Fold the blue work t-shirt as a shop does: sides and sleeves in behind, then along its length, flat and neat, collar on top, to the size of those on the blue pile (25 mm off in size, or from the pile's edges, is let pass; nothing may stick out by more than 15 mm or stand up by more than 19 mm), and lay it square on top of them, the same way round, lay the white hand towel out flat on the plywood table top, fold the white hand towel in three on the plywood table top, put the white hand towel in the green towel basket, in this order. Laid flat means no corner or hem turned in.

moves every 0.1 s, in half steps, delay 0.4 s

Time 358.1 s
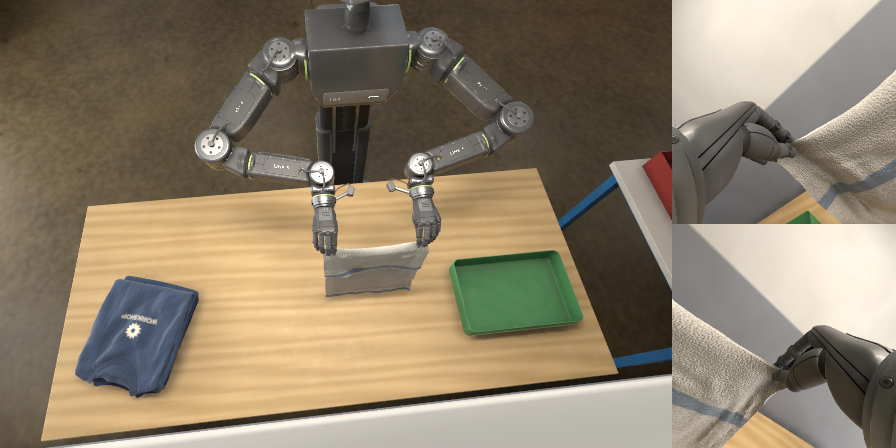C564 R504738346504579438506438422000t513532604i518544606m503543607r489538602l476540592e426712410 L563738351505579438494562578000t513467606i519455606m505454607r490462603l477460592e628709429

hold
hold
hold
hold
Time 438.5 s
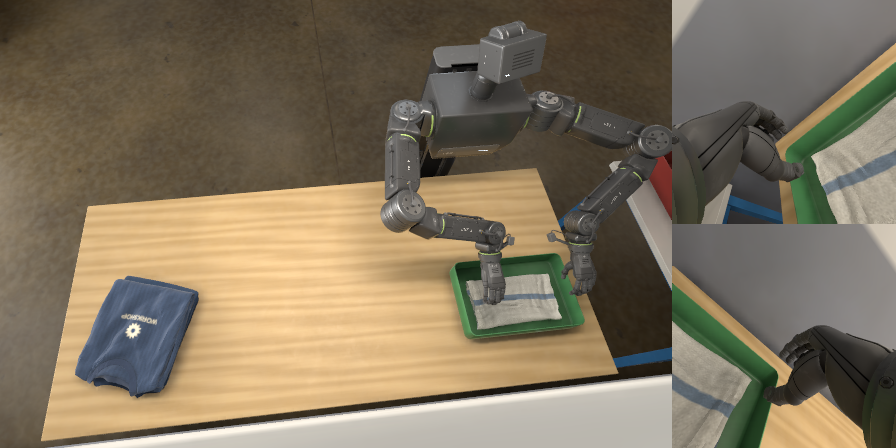C564 R626787332505595469514469406045t513510604i517568605m503568605r490569602l477570592e549724368 L688787338503595469491531595045t512490604i517432606m503432605r490431602l477430591e734724423

R471488512494498499500t500495500i500506500m500506500r500505500l500506500 L513488518496498500500t500506500i500495500m500494500r500494500l500494500
R445480518490498497500t500489500i500511500m500511500r500511500l500509498e448484509 L529478531489496499500t500511500i500489500m500489500r500489500l500490498
R426472524488496498500t500484500i500516500m500516500r500515500l500512496e429480514 L538472543488496498500t500516500i500484500m500484500r500487500l500488496
R420470528486496497500t500484499i500516499m500516500r500514500l500512495e422480520 L543470548486496497500t500516499i500487499m500484500r500484500l500489495
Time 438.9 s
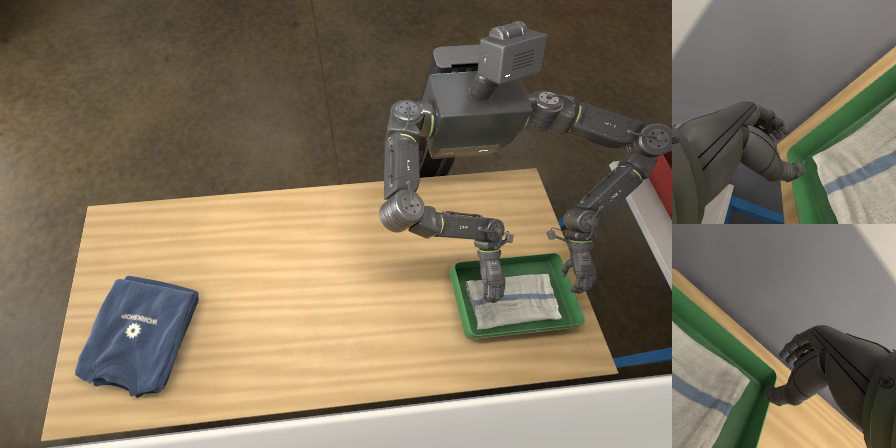C564 R626787332504595469514469406045t513510604i517568605m503568605r490569602l477570592e549724368 L688787338503595470491531595045t512490604i517432606m503432605r490431602l477430591e734724424

R418470527486496497500e419486525 L543470548486496497500i500491498
R419472525486496497500t500495499r500506500l500505497e414486529 L545470547485496499500r500494500
R419472525488496498500l500502499e419486534 L545470544485496499500r500498500
R419470525488496498500e418490540 L544470546486496497500
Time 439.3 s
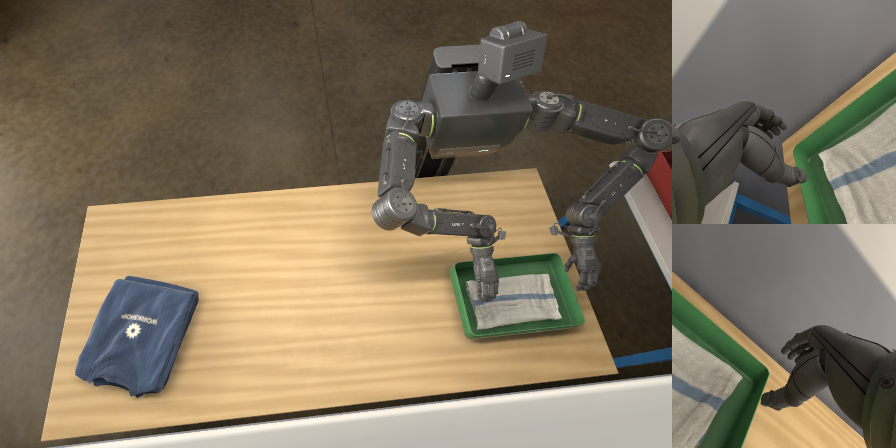C564 R617784334506593464515464408072t513497605i517582606m503582606r490582603l477581589e539721370 L692784342504594465490535593073t512503605i518417606m503418605r489419602l477420590e737725434

R418472527486496497500e415488545 L544470546486496497500
R419470525486496497500e416494553 L545470547486496497500
R419472525486496497500e412494560 L545470547485496499500
R421472526488496498500e408512571 L545470547485496499500
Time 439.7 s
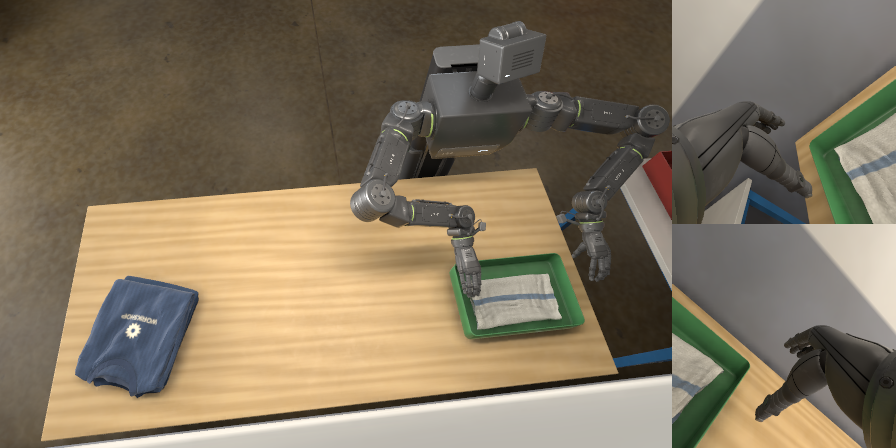C564 R602778338509589456517455412081t513490603i517589604m503589606r490590603l476588586e524719376 L701778350506590456488544589081t512510603i517415606m503411605r489410602l476413586e740727448

R421472526486496497500e400526585 L544470546486496497500
R423474525488498498500e406540593 L543472543488496498500
R443480517489498499500 L529480531492496498500
hold
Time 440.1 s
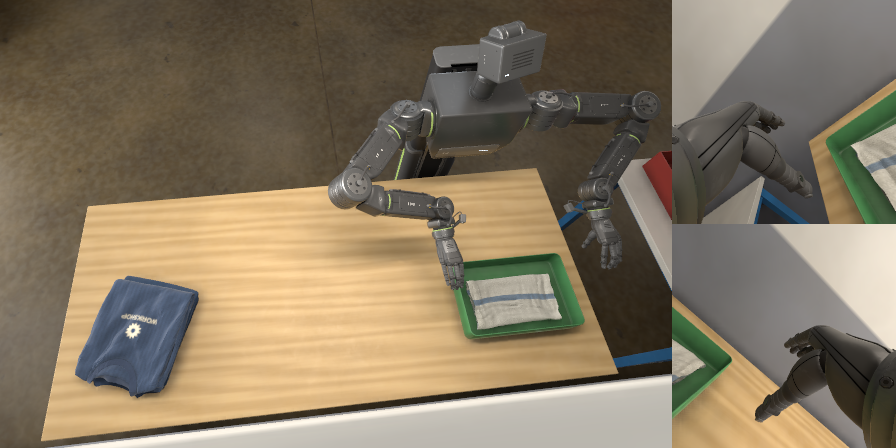C564 R589773342512585449518448417081t513490603i517589604m503589606r490590603l476588586e509718386 L709773358508585449486552584081t512510603i517415606m503411605r489410602l476413586e740729463

hold
hold
hold
hold
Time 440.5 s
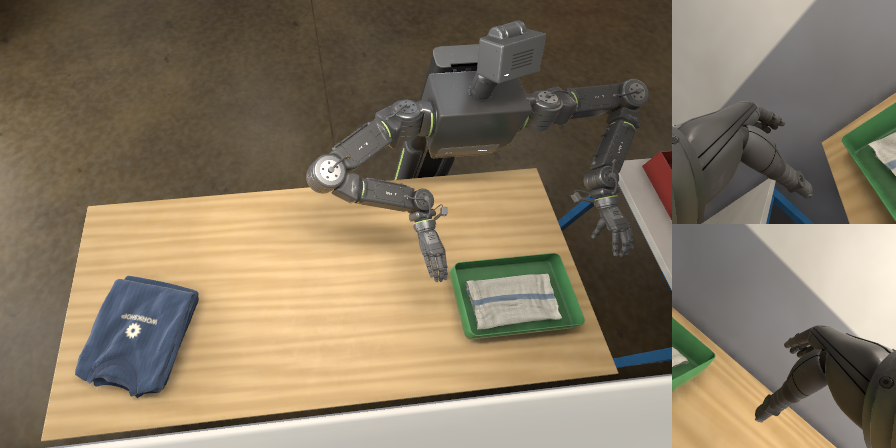C564 R579770345513582444519443420081t513490603i517589604m503589606r490590603l476588586e497723398 L715770363510582444485557581081t512510603i517415606m503411605r489410602l476413586e737730474

hold
hold
hold
hold
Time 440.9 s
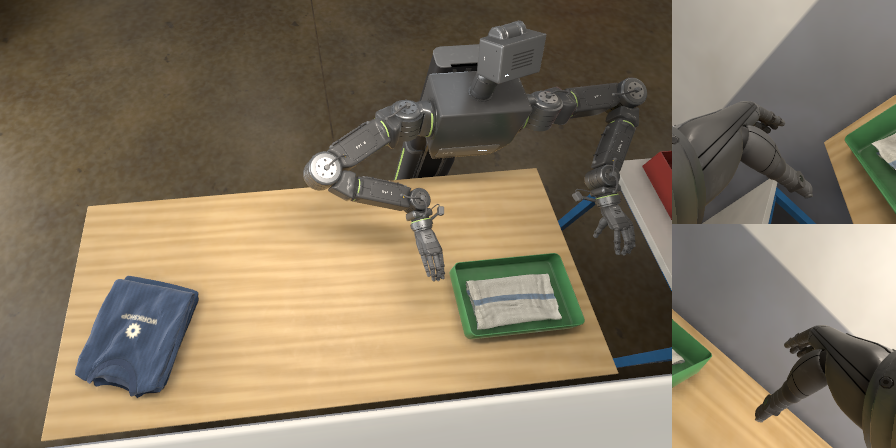C564 R579770345513582444519442421081t513490603i517589604m503589606r490590603l476588586e497724399 L715770363510582444485557581081t512510603i517415606m503411605r489410602l476413586e737730474

hold
hold
hold
hold
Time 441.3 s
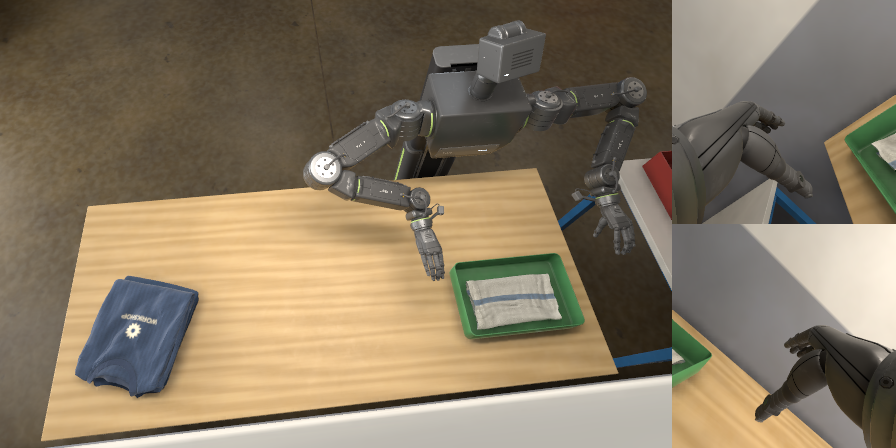C564 R579770345513582444519442421081t513490603i517589604m503589606r490590603l476588586e497723399 L715770363510582444485557581081t512510603i517415606m503411605r489410602l476413586e737730474

hold
hold
hold
hold
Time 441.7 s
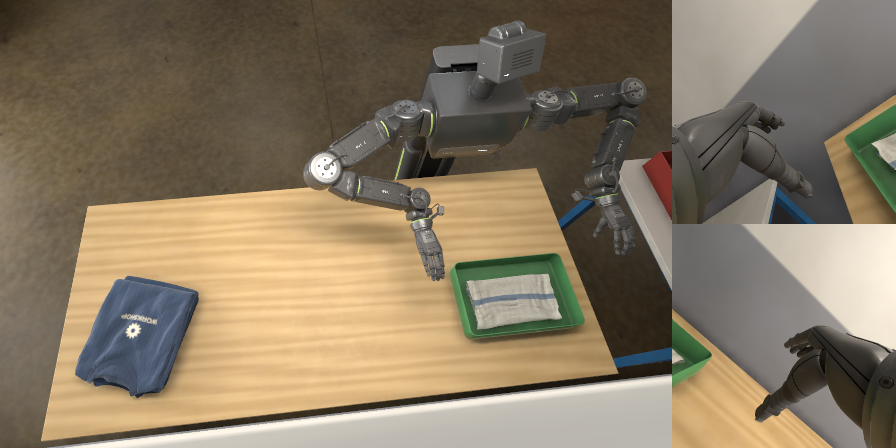C564 R579770345513582444519442421081t513490603i517589604m503589606r490590603l476588586e497723399 L715770363510582444485557581081t512510603i517415606m503411605r489410602l476413586e737730474

hold
hold
hold
hold
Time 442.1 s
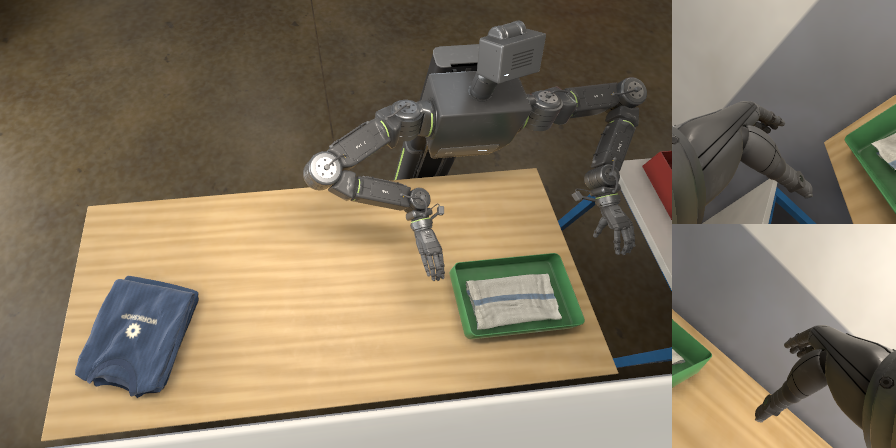C564 R579770345513582444519442421081t513490603i517589604m503589606r490590603l476588586e497723399 L715770363510582444485557581081t512510603i517415606m503411605r489410602l476413586e737730474

done
